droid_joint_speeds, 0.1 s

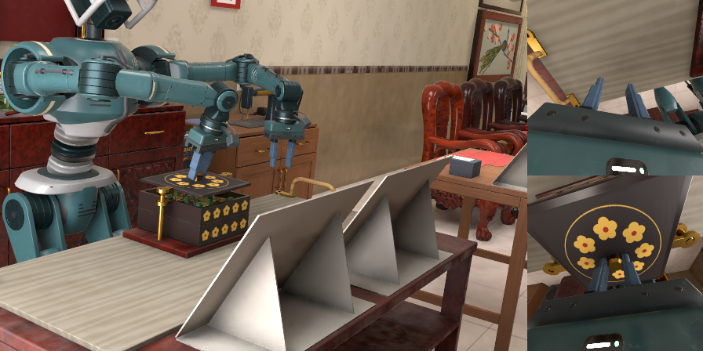R joints 97 13 -99 83 -67 89 -111, 421 -5 1015, -28 1 -96, -1 -100 0, 25. L joints 107 69 -110 104 95 -84 2, 434 364 1002, -1 -1 -100, -51 -86 1, 40. Torso joints 434. Base. Camera 1483 -1350 1406, -53 82 -22, 83 56 9

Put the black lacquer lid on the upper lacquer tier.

[-0.07, 0.00, -0.04, -0.01, -0.06, -0.06, -0.02, 1.00, 0.00, 0.00, 0.00, 0.00, 0.00, 0.00, 0.00, 0.64, 0.000, 0.000, 0.000, 0.00]
